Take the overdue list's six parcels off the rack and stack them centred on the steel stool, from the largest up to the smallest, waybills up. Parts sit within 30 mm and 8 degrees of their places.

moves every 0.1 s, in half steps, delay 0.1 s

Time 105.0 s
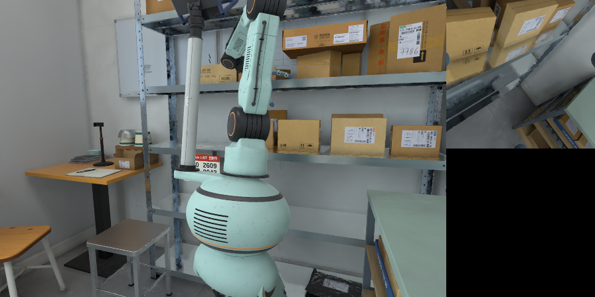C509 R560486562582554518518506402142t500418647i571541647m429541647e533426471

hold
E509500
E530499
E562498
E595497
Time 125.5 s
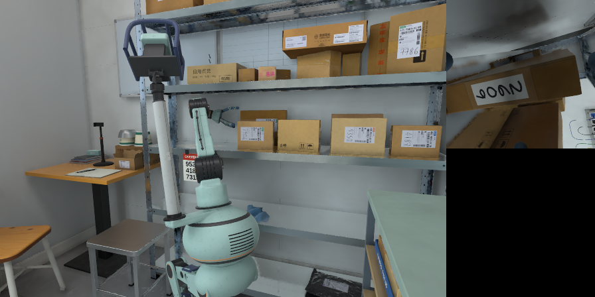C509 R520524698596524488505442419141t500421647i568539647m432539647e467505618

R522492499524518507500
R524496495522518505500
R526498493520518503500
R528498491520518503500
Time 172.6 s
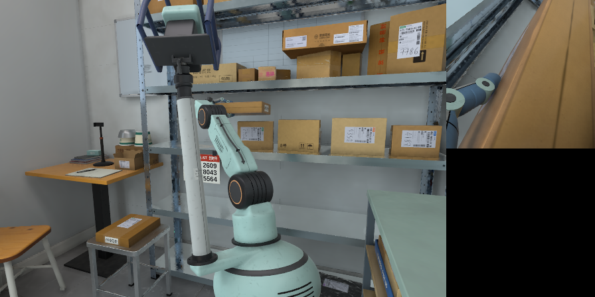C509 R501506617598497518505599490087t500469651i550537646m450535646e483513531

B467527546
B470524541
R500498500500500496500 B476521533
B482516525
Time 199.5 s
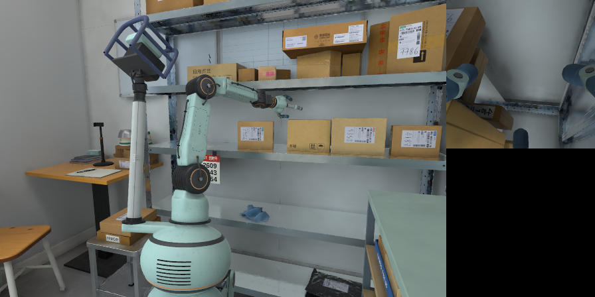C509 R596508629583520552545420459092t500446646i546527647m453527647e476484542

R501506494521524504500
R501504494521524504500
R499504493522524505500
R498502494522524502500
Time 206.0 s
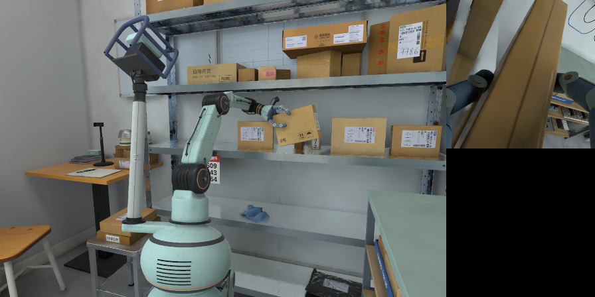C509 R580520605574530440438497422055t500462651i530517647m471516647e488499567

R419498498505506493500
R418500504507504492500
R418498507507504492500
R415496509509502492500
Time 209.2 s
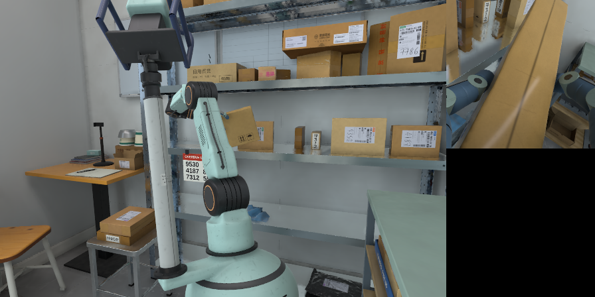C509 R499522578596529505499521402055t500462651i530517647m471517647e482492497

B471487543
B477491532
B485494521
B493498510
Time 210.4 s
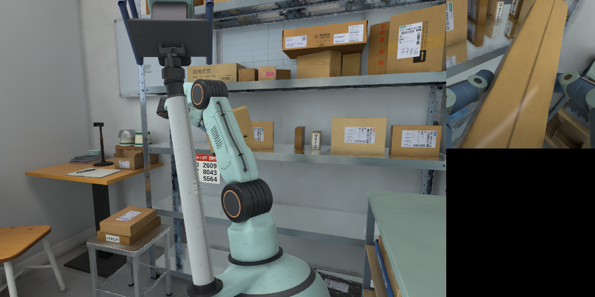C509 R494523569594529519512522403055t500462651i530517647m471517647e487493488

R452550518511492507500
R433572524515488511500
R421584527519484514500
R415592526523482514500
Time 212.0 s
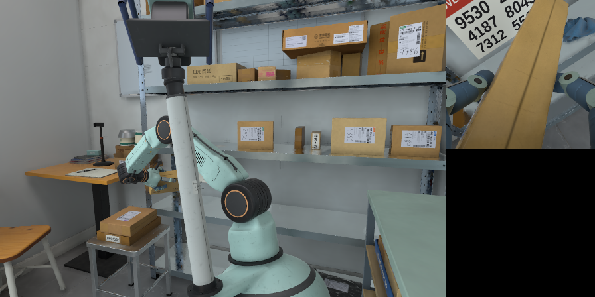C509 R423600586550533580528582449055t500462651i530517647m471517647e451527499

R414594496528468521500
R414598494528466523500
R417596488528464525500
R417594486528460527500
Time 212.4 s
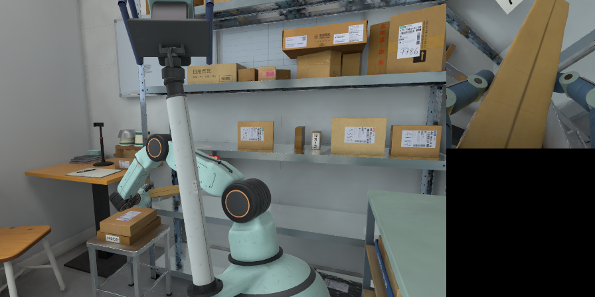C509 R404622585524522595523594473054t500462651i530517647m471517647e442544499

R425584483526462525500
R434578480524462522500
R444564481520466520500
R451552483518470520500
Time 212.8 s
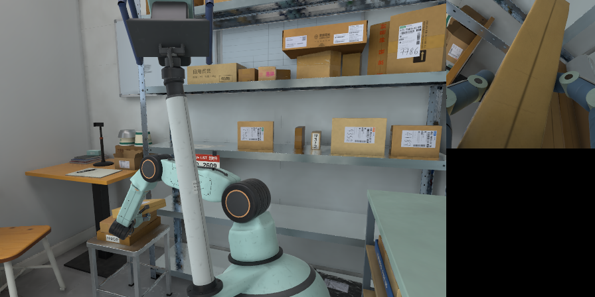C509 R389639582496508600511599492054t500462651i530517647m471518647e437562499

R457542484514474517500i499500499m499499499
R463536486513480513500i499500498m498499499
R473528489509486509500i498499497m497496498
R483528492507490507500i497491497m498488499
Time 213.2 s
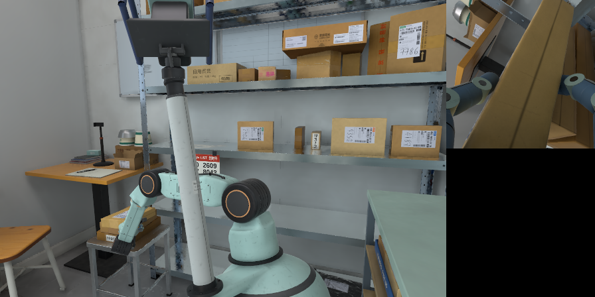C509 R380647579481499598502600501057t500469650i530524646m470525647e435575498

R490526495506492505500i496484497m502485498
R496524498i494482498m506482498
R498516500
R498510500498498500500
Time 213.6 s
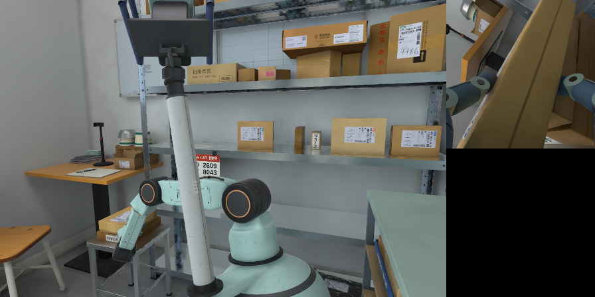C509 R379651578479496598500600505055t500463651i529519646m470518647e436581498

hold
hold
Rt500500499i509506500m490506500
Rt500479499i514508501m486508501
Rt500476499i516509501m484509501
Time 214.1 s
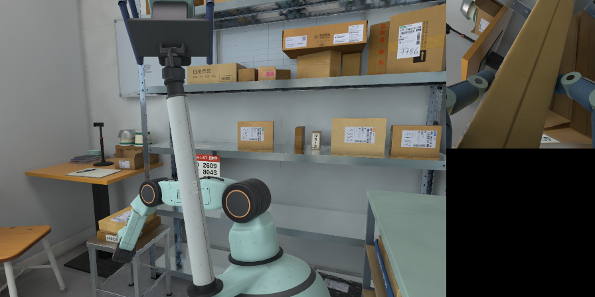C509 R379651578478496597499600504060t500461650i532519646m468519647e436581498

R500504500498500500500t500473498i514508500m486508500
Rt500480496i506503499m494504499
Rt500495497i501500499m499500499
Rt500506499
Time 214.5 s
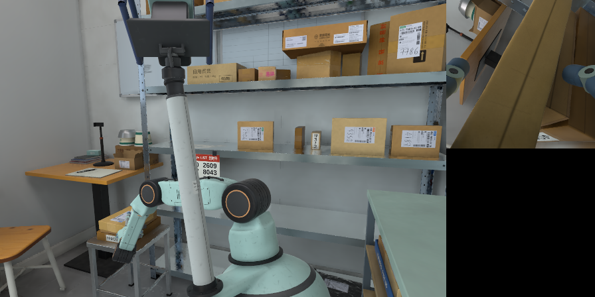C509 R378652578478497597499600503102t500431648i547528647m453528647e436581498

Rt500511499i499499500
Rt500509500
hold
Rt500503500
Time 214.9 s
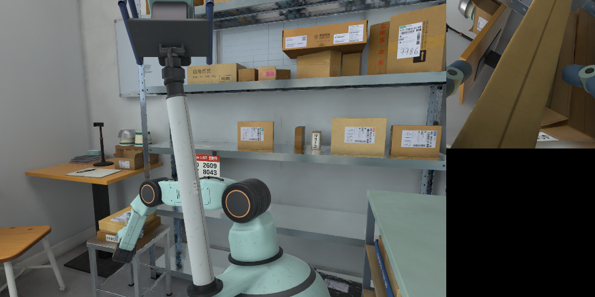C509 R379652578478497597499600503093t500442647i545527646m454527647e436581498

hold
R500500498
R503504488
R507506472
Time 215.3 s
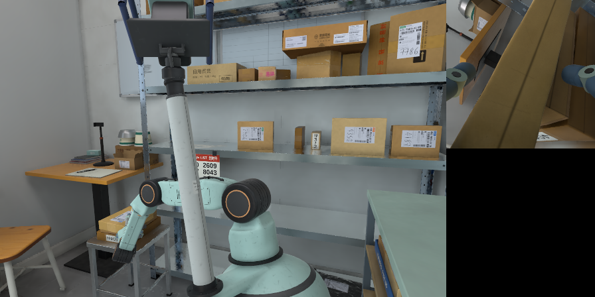C509 R379652577478497597499600503092t500444647i545527646m454527647e435581497

R513504449
R517500431498500500500
R516498433
R511496447496498498500
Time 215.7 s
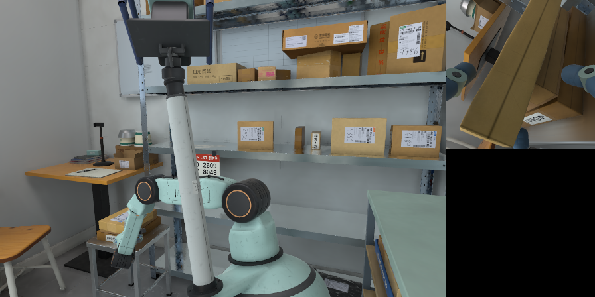C509 R382653564477498597500600502092t500444647i545527646m454527647e432576493

R503494466492496497500
R500490480486494497500
R495482491480490494500
R488476499475488492500
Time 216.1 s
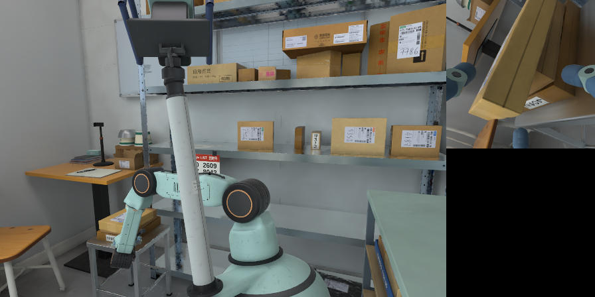C509 R381651559472508596503600492092t500444647i545527646m454527647e432565492

R485476509473488489500
R482476516475488492500
R482480524480490494500
R483486529486492495500
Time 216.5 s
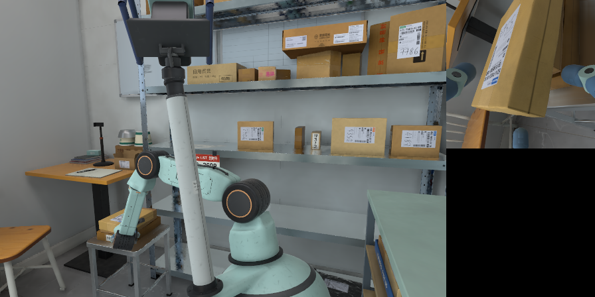C509 R378647562466526590509596475092t500444647i545527646m454527647e436552495

R485488535
R488488541498496500500
R490488545500496500500
R489488549500496500500i498497501
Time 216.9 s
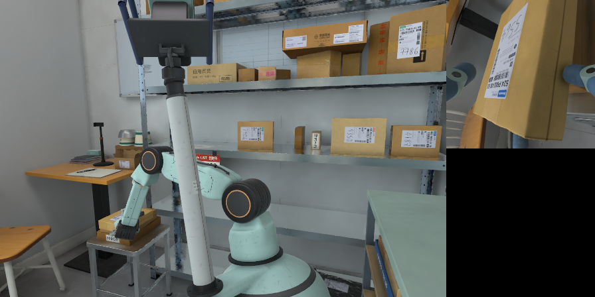C509 R375644570463530588512596473093t500444647i546528646m453527647e439550498

R491488549500496500500i497496501m503498499
R491488549500496500500i496495502m504497499
R491490551500496500500i495495501m505496499
R491492549500496500500m506496499
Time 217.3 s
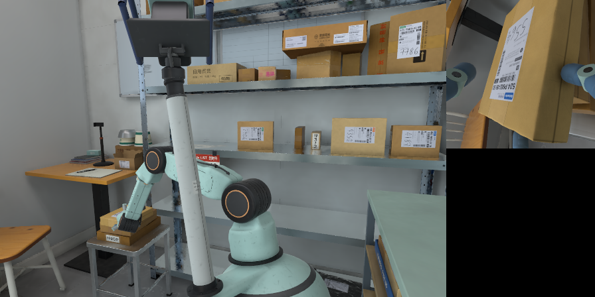C509 R373642581461530587513595473091t500444647i545525648m454526646e441552503

R491492549502496500500i495498499
R491492549500496502500
R492494543500496502500
R493496533500496500500
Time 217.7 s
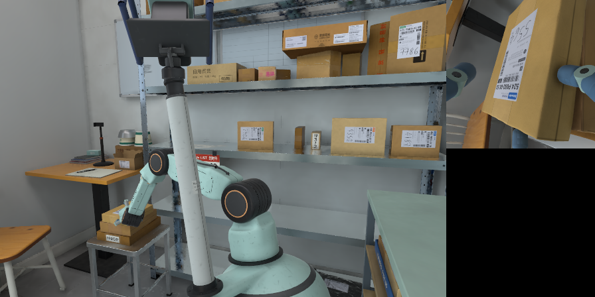C509 R371641591458530586513595473087t500444647i543524647m457524645e444554507

R496498518
hold
hold
R505500488t500505500i500501500m500500501
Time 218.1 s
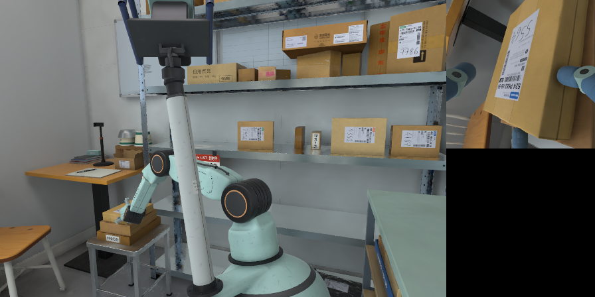C509 R371640593457530585513595473087t500444647i542524647m457524645e444555508

R512500477
R519496470t500505500i501501500
R525490470500502500500t500501500i498499500m503499501
R529484473498502500500t500502500i501500500m500501500
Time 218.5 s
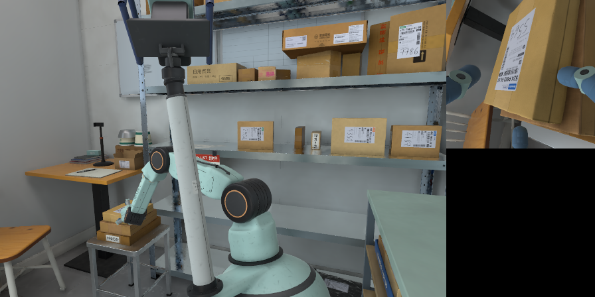C509 R375639587458530586513595473083t500449647i542525647m457524646e445550506

R532478479498502500500
R535470487496502500500
R540462498494504497500
R549452509492504497500
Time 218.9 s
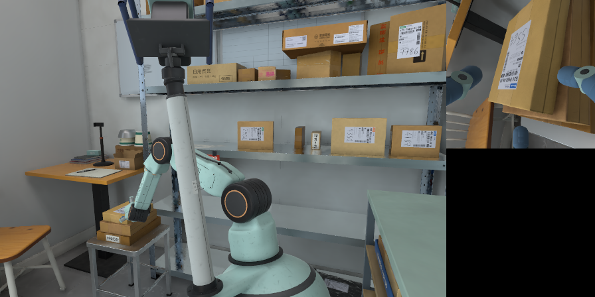C509 R383633584459533585513595470083t500450647i542525647m457525646e448539505

R556442519490504495500
R567430530485504493500
R581420540481506490500
R587416540479504492500
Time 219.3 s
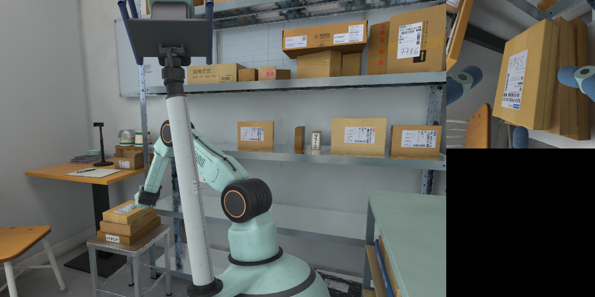C509 R397619590464543583516590460083t500450647i543525647m457525646e460522505

R589414540479502492500
R591412537479500492500
R590412531478500494500
R594410523480500496500
